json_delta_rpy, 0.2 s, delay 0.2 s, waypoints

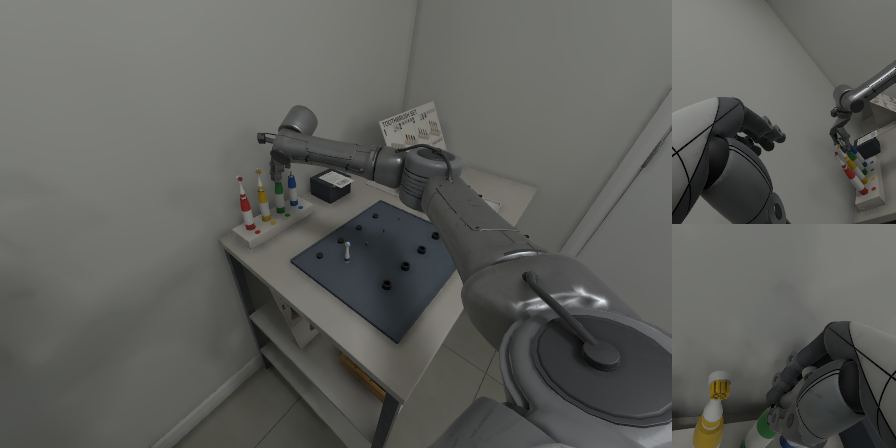R 874 -295 158, 10 22 -97, 96 -27 4, 7, tips 17 41 133, 26 59 134, 8 70 137, -11 47 60. L 562 226 369, 42 -51 -75, -44 61 -66, 104, tips 9 10 133, 25 -112 135, 6 -113 135, -11 -113 131. Base. Head -32 37. Camera 130 -46 558, 67 -42 -61, -53 -85 0

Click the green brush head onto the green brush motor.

{"right": {"position": {"x": 0.7, "y": 1.1, "z": 4.2}, "rotation": {"roll": 0.7, "pitch": 1.2, "yaw": 0.0}, "grip": 0.30, "thumb": {"thumb_x": -2.0, "thumb_y": -13.2, "thumb_z": 0.5}, "index": {"index_x": 0.5, "index_y": 15.9, "index_z": 0.5}, "middle": {"middle_x": -1.7, "middle_y": 4.9, "middle_z": -0.9}, "ring": {"ring_x": 0.1, "ring_y": -3.6, "ring_z": 10.1}}, "left": {"position": {"x": -0.2, "y": 0.3, "z": 0.0}, "thumb": {"thumb_x": 0.0, "thumb_y": -0.1, "thumb_z": 0.0}, "index": {"index_x": 0.0, "index_y": -0.1, "index_z": 0.0}, "middle": {"middle_x": 0.0, "middle_y": 0.1, "middle_z": 0.0}}, "base": {"forward": -0.1, "left": -0.2, "turn_left": 0.1}, "head": {"pan": 0.7, "tilt": -0.1}}
